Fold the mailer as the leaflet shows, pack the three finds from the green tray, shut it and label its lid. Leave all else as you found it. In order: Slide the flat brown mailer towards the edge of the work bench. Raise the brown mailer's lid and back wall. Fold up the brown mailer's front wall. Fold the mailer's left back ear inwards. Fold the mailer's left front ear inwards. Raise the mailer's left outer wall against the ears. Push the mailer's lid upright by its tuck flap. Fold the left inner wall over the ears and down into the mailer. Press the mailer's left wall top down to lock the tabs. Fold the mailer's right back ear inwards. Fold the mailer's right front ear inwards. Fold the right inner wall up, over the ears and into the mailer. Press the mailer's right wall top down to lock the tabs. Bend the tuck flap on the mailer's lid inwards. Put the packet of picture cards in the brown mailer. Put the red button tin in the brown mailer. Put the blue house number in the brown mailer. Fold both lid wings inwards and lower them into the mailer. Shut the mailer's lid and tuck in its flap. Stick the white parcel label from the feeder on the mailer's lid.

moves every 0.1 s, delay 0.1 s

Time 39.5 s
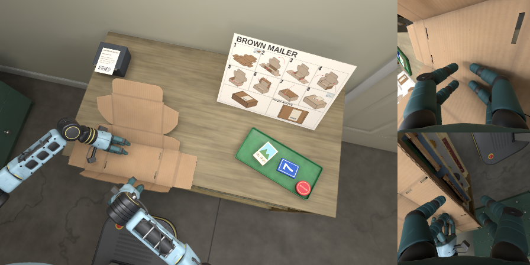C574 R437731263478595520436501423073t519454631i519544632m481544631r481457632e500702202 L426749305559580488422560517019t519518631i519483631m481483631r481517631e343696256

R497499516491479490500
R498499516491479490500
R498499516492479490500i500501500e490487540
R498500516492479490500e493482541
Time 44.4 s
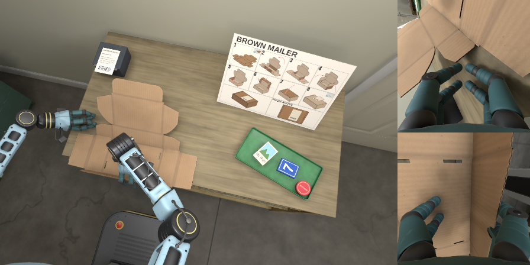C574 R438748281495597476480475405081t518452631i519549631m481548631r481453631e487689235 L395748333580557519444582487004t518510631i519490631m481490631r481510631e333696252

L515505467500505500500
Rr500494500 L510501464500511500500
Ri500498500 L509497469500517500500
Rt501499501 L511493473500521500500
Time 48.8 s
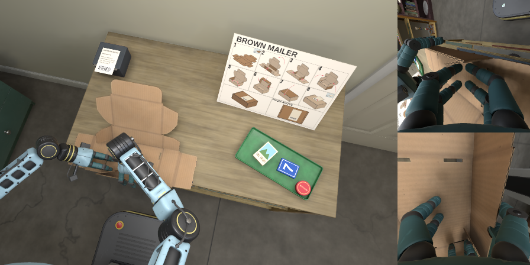C574 R438748282495597476480475405081t518452631i519549631m481548631r481452631e487689235 L414746289569571486431571515004t518510631i519490631m481489631r481510631e325699242

Rr500498500 L450500517
Rt502499500i500497500 L445499513
Rr500499501 L443499508i500501500
Rr500499501 L447498501501499496500t500512500i500489500m500488500r500513501
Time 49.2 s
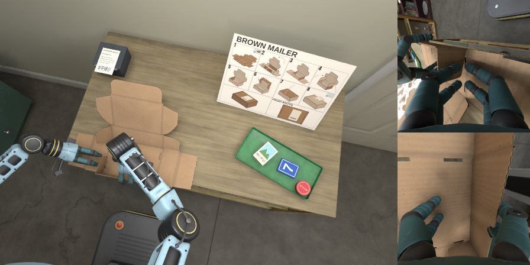C574 R437748282495597476480475405080t519452631i519548631m481548631r481452631e487689235 L397746294570571486431571515006t518510631i519488631m481489631r481510631e316694240

L456498492502498490500t500515500i500486500m500485500r500516501
L463499485504497483500t500513500
L467499480505497479500m500493500
L469500472505496480500
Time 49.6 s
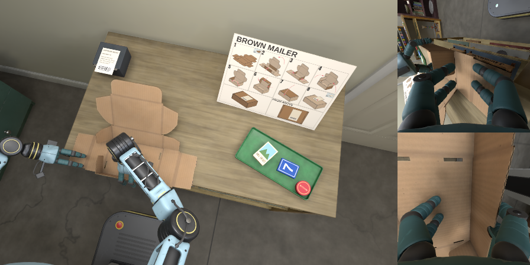C574 R437748282495597476480475405080t519452631i519548631m481548631r481452631e487689235 L385745292577562489439578515032t519524631i519476632m481476631r481524632e309692234

L470501461504497483500
Rt500499501 L476501460503498489500
L485501471
hold
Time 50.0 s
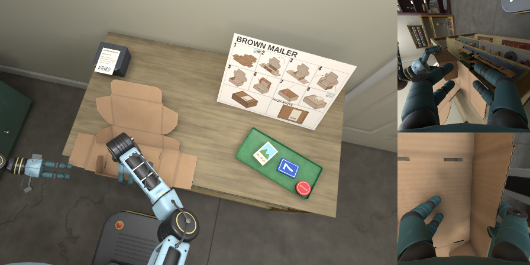C574 R437748281495597476480475405080t519452631i519548631m481548631r481451631e487689235 L375745280588548495454587517035t519525631i519474631m481475631r481526632e302689217

Ri500499500r500500501 L499501496500500499500
hold
hold
L501500500
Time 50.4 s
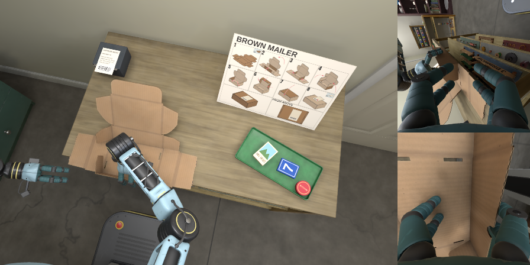C574 R437748282495597476480475405080t519452631i519547631m481548631r481451631e487689235 L374745279588547495454587517035t519525631i519474631m481475631r481526632e302689216

Rr500500501
L502505500
L502514501
Ri500500499 L503522502
L502527502
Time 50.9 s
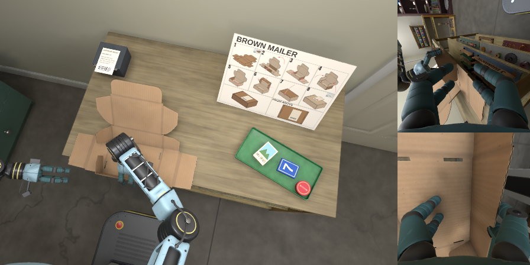C574 R437748282495597476480475405080t519452631i519547631m481548631r481451631e487689235 L374747279588547495455587517035t519525631i519474631m481475631r481526632e302689216

L502524502
hold
Ri500500501 L502508503
Rt499499500r500500501 L503502508
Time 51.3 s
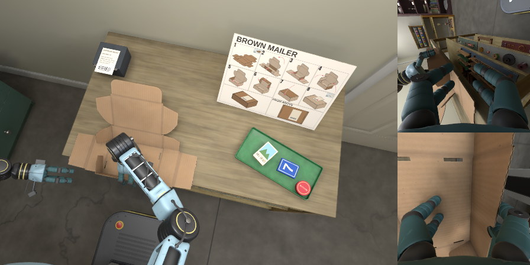C574 R437748282495597476480475405080t519452631i519548630m481548631r481452631e487689235 L375754279588547495455587517035t519525631i519474631m481475631r481526632e307693218

Ri500500501 L504500513e503502512
L505500516
Rr500501501 L505500517
L505500518
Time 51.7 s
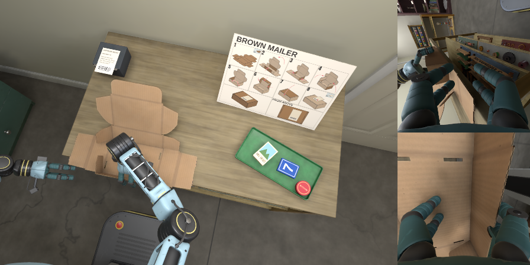C574 R437748282495597476480475405081t519452631i519549631m481548631r481452631e487689235 L376754283588547495455587517035t519525631i519474631m481475631r481526632e308694221

L505490514
L506472509
L508456504
Ri500498500 L513448499
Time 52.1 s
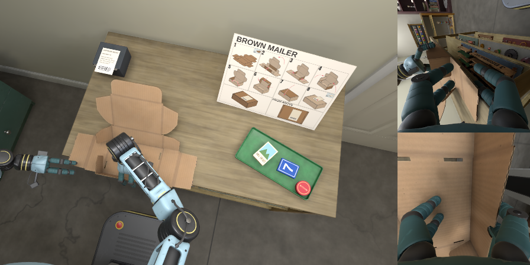C574 R437748282495597476480475405081t519452631i519549631m481548631r481452631e487689235 L377748287588547495454587517035t519525631i519474631m481475631r481526632e307693223

L519446497
L527448495r500498499e485484502
L534452493
L541458492
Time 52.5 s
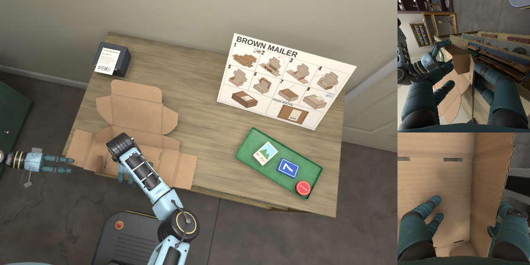C574 R437748282495597476480475405080t519452631i519548631m481548631r481452631e487689235 L383733286588548495454587517035t519525631i519474631m481475631r481528632e303689222

L547464491r500496499
L551472490
R502511497 L546480491r500496499
R502512498t499498500 L531489494r500496499
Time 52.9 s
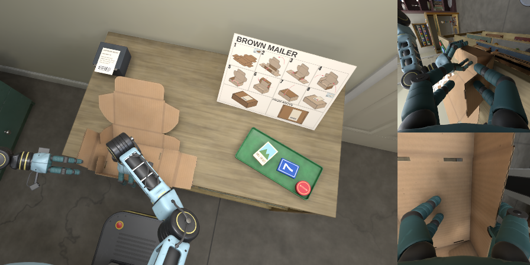C574 R437748282495597476480475405080t519452631i519548631m481548631r481452631e487689235 L399721282588548495454587517035t519525631i519474631m481475631r481527631e303688227

R503512500t500510500m500489500r500511500 L507497499r500496499
R503513501t500503500i500494500m500495500r500505500 L481507504
R503513502t500506500i500489500m500491500r500509500 L462516509
R503512501t500506501i500485500m500489500r500512501 L454524510
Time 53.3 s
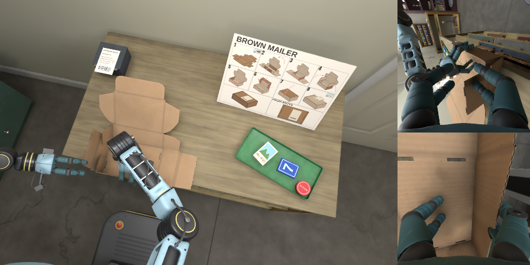C574 R438749283495597476480475405072t519457630i519546631m481543631r481457630e486689235 L399721283588547495454587517035t519525631i519474631m481475631r481524630e303689227

R502512500r500510501 L453530510
R502512498t500510500i500484499m500484499r500516500 L455534511r500500501
Rm500484498r500515499 L457531516r500501501
L456524524r500502501
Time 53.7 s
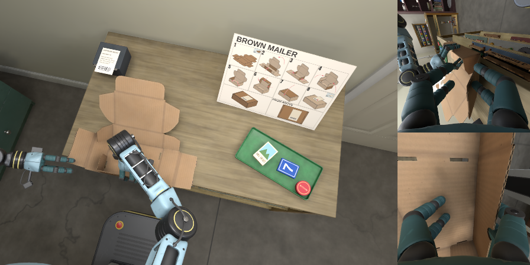C574 R438749284495597475481475405062t519462630i519539631m481539631r481468631e485689236 L384730286588547495455588517035t519525631i519474631m481475631r481523631e301687223

Rt500505501i500489499m500489499r500501500 L460519533498501502500
Rt500501501i500493500m500493500r500496501 L468518541496502505500
Rt500500501i500495500m500495500r500493501 L479520548494504509500
Rt500498501i500496500m500496500r500492501 L489523552492505512500
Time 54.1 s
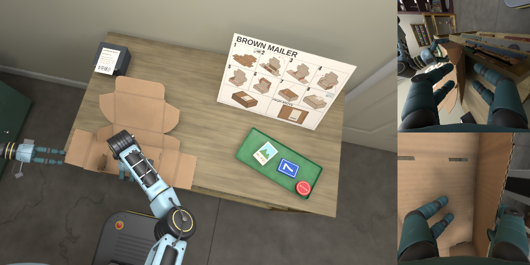C574 R438749283496596474481474405057t519466630i519538631m481538631r481472630e485688236 L371737295587548492453587516035t519525631i519474631m481475631r481525631e304689228

Ri500497500m500497500r500493501 L497520545492505512500
Rt500497502i500497500m500498500r500492501 L500513530
Rt500496502i500498500r500491501
Rm500498500
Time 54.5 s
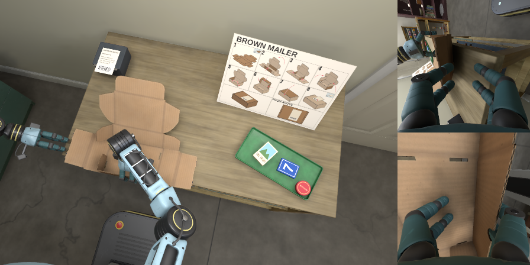C574 R438749284495596474481474406058t519467629i519541631m481540631r481471630e485688236 L370743308581556484445583512035t519525631i519474631m481475631r481525631e314690244

Rr500490501
Rt500495501i500497500
Ri500498500m500498500
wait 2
L502500501
Rt500494502
